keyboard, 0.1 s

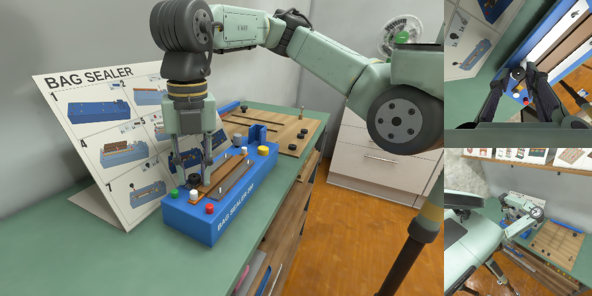R -54 235 363, 1 100 0, 98 -1 18, 30. Base. Camera 323, 0 45 89, 100 0 0

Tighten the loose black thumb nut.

> s1 q10
